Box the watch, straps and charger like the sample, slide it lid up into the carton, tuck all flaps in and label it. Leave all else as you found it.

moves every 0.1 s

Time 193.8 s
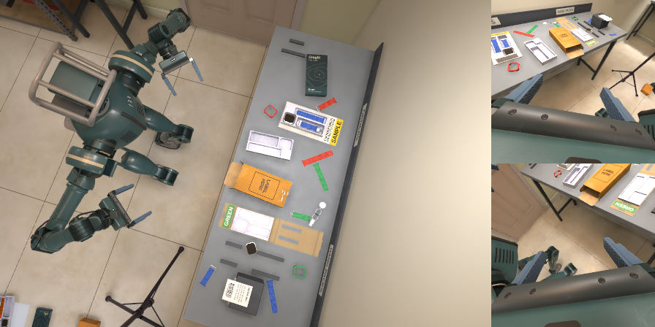C580 R403759264557569545556509417110e314767227 L443757375544551426412508454110e425781470

hold
R500497500e500497500 L500497500
R500490500e500490500 L500490500e500490500
R500482500e500482500 L500482500e500482500
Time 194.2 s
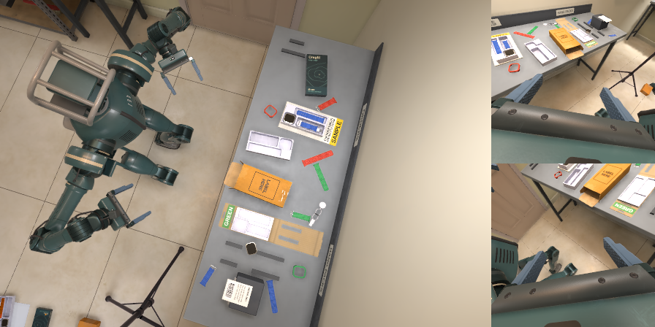C580 R403756264557569546556509417110e314765227 L443754375544551426412508454110e425780470

R500477500e501478499 L500477500e500476500
R500476500e502477499 L500475500e501475500
R500479500e500478500 L500479500e500478500
R500486500e497482501 L500486500e499486500
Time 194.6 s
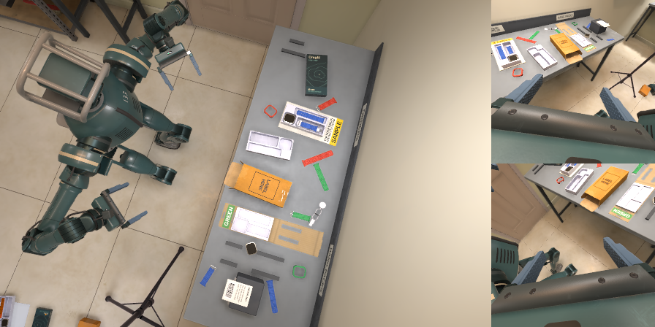C580 R403747264557569545556509417110e315756227 L443745375544551426412508453110e425770470

hold
hold
hold
hold
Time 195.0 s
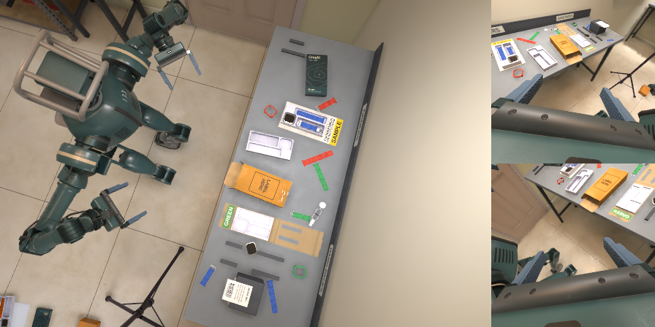C580 R403746264557569545556509417110e314754227 L443744375544551426412508454110e425769470

hold
R501502485497496503460 L515501504500498500500
R503504469494492506460 L532504508500495501500
R505508457492488508460 L544508510500492502500
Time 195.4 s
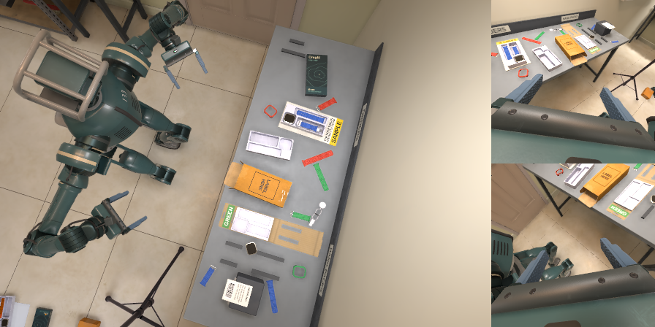C580 R404747256549574546561508421095e318754225 L452745377546552428414507450110e424770470

R505511452491487509460 L548511512500490502500
R504515450490487509460 L544517513500486502500
R505517451489487508460 L539523513500484502500
R504515460491489506463 L529521510500486501500
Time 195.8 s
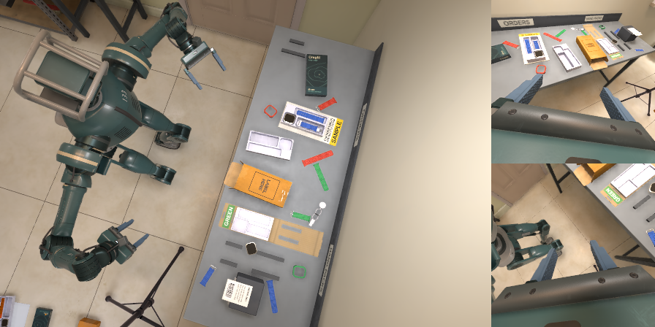C580 R406753236531585542574506433059e331756222 L470753382558553438425504434110e422773471

R503511471493492505500 L520516507500490501500
R502509477494494503500e511497499 L516513506500492501500
R503508479495495503500e504490500 L516513506500492501500e499504500
R503508478495494503500e501485501 L517513506500492501500e501507499
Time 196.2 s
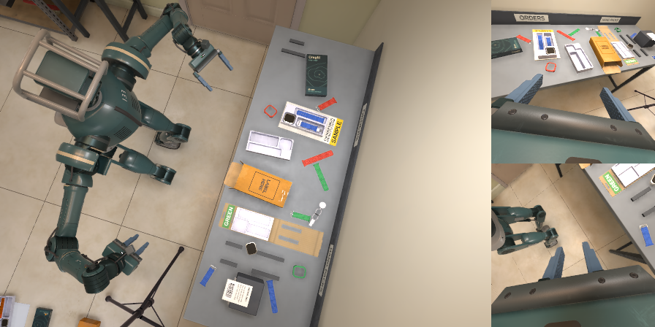C580 R407757226523589538580505440035e337754221 L477759385564554445434503425110e421775471

R503510474493494503500e501484502 L520515507500492501500
R503512471493493503500e505484501 L524515508500492501500
R503513471493493503500e507487501 L524517507500492501500
R504516464491491504500e512488501 L528521508500491501500
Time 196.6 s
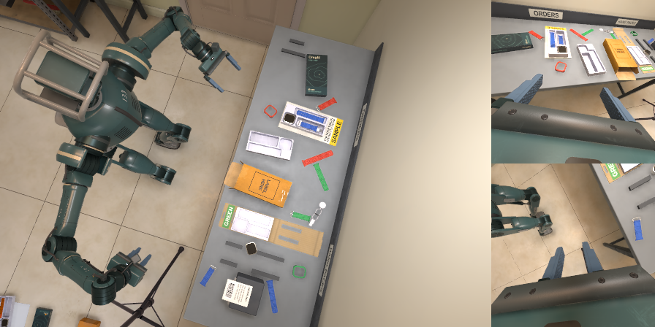C580 R408762214515594531586504448035e339748221 L487766388569555453443502418110e422778470

R505520456489489504500e517489501 L534527511499489501500
R506525450487487504500 L535528511499489501500
R507527448486487504500 L529525509500491502500
R507529449487487503500 L517515505500494501500
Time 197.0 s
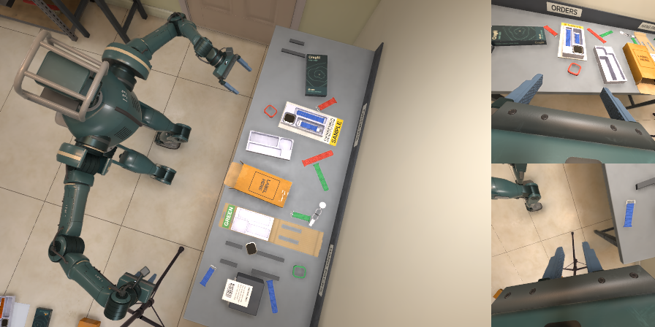C580 R410771193504599516593502464035e347744222 L500776392574556463455500411110e423784466

R507531449487488502500 L507507503
R507529456488489502500
R506525465490491502500
R504516478493494501500
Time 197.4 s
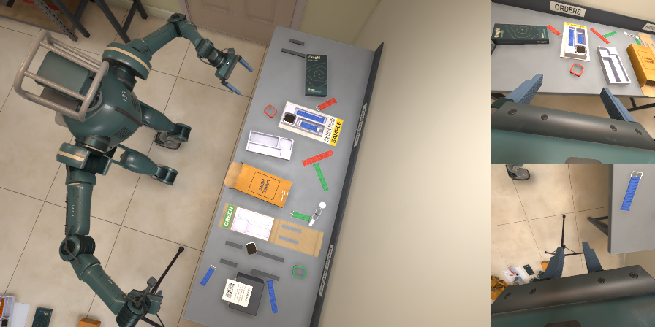C580 R412782176499600502598501479035e356745222 L501777393574556464456500410110e423785466

R502508490
R501502498
hold
R500500500
B502498502
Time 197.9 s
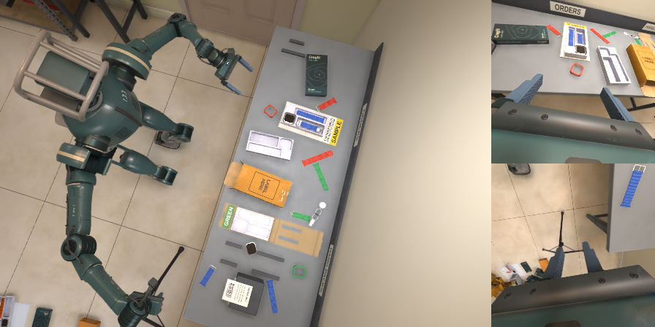C580 R412783175499600500598501480035e357745222 L501777393574556464456500410110e423785466

B508494506
L500500499 B516489513
B524483520
B532478526
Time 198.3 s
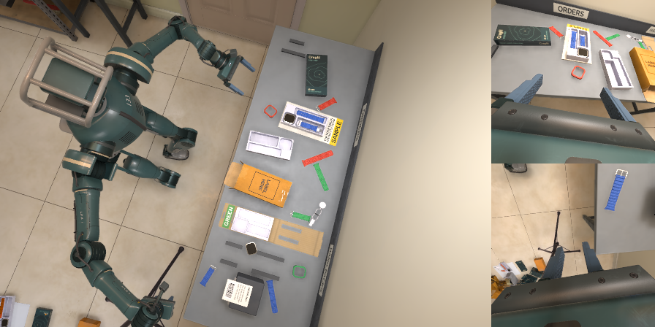C580 R425783170500600500599500484035e366745217 L505777392576556467460500408110e424785463

B538473531
B544470535
B547467538
B550466540
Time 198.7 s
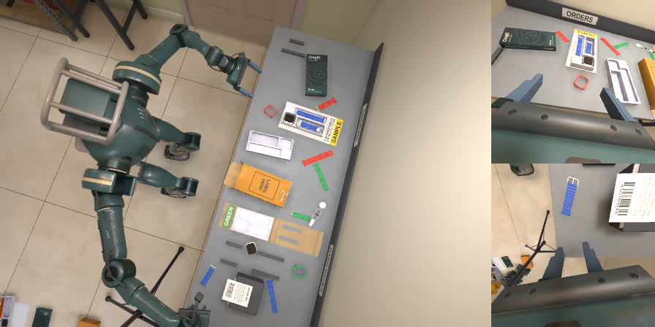C580 R459783161500600500600500495035e393745202 L514777390579556475470500405110e426785452

B551465541
B551466540
B549467539
B545469537
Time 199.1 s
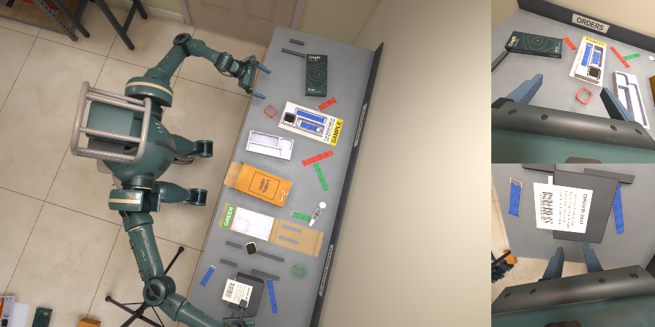C580 R497783155499600500600501506035e428745188 L526777389581556485481500402110e431785440

B541472534
B536475529
B529480523
B521484518
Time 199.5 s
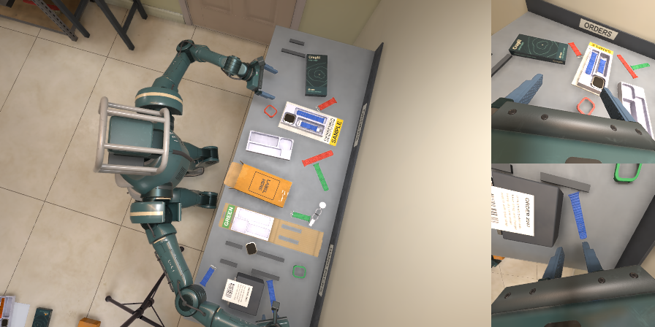C580 R524783154499600500599501514035e454745180 L533777389582556491489500401110e435785432

B513490511
hold
hold
hold
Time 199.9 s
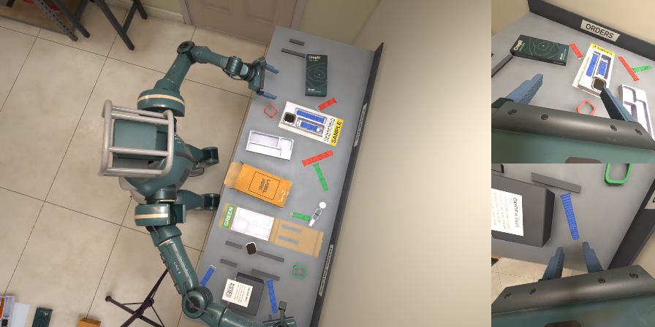C580 R528783154500600500599501516035e460745179 L534777389582556492491500400110e436785430

hold
hold
hold
hold
R501514500
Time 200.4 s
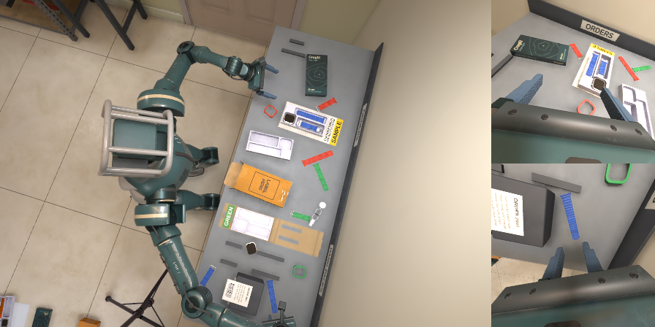C580 R528783154500600500599500516035e459745179 L534777389582556492491500400110e436785430

R502529501
R502541501
R502544501
R502539501500500499500
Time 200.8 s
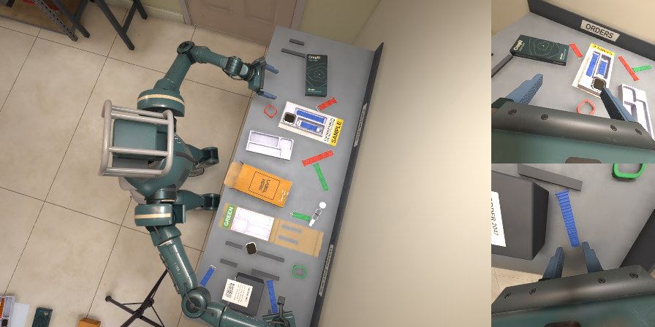C580 R529798154499600500599501516035e458751177 L534777389582556492491500400110e436785430

R502529501
R501515501
R501505501
hold
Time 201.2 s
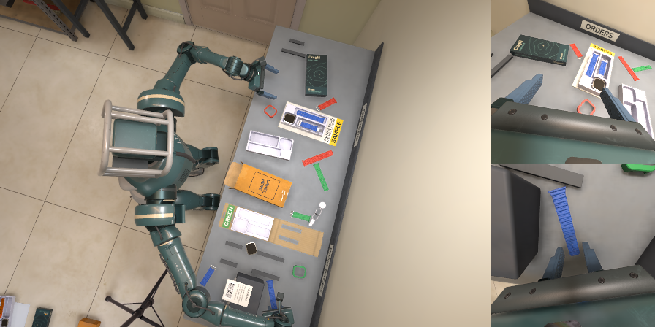C580 R529806155500600500599500516035e457753177 L534777389582556492491500400110e436785430

hold
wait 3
R498504508
R496508516
R495511518500499500500
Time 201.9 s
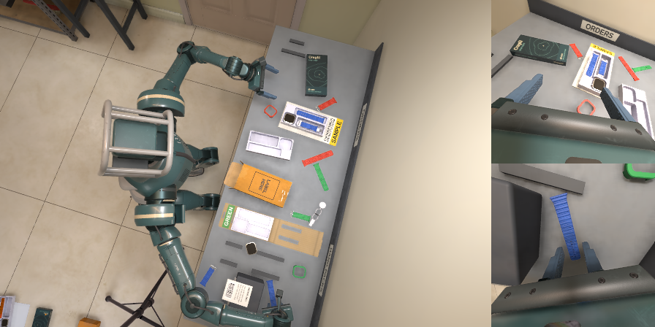C580 R529808158500600500599500516035e455754176 L534777389582556492491500400110e436785430

R495512516
R497512510
R499511504
R500506501
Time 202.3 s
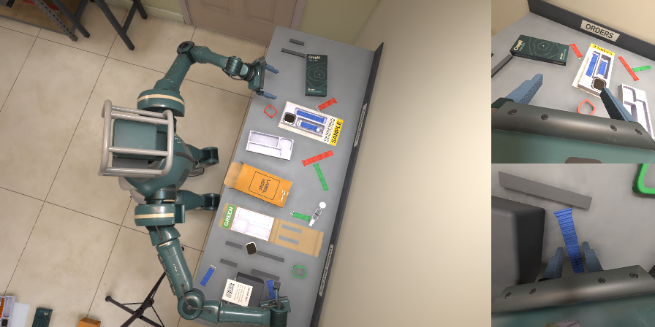C580 R527812163501600500599499517035e453755175 L534777389582556492491500400110e436785430

hold
R500501500500500501484
hold
hold
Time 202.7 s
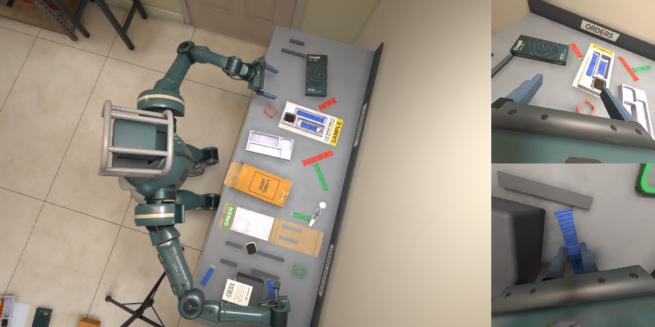C580 R527813163500600500599501517023e454755175 L534777389582556492491500400110e436785430

hold
hold
R500501500500500499496
hold
hold
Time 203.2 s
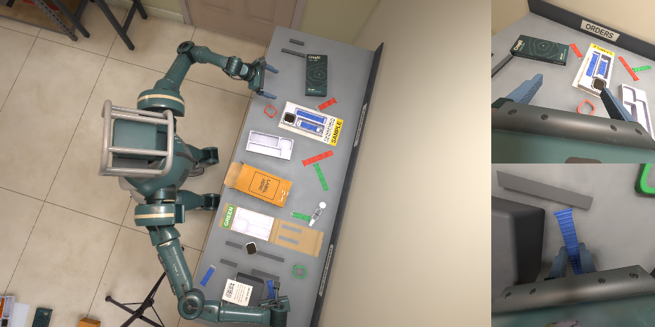C580 R527813163500600500599500517023e453755175 L534777389582556492491500400110e436785430

R500487500
R500474501
R500465506500499500500
R500465514500497501500
